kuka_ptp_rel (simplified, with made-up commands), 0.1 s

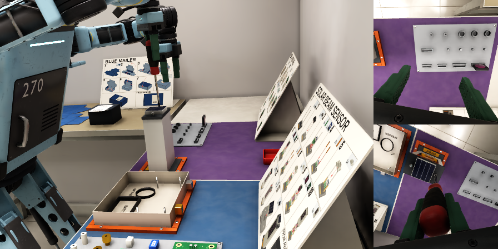R joints 127 -3 -84 80 -75 97 -130, 419 94 342, 2 1 -100, -58 82 0, 29. L joints 112 67 -83 120 95 -97 39, 408 323 243, 1 1 -100, 25 97 1, 76. Torso joints 460. Base. Camera 723 -927 428, -21 94 -28, 98 19 -9

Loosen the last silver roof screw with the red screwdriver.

R: GRIP(0.3)
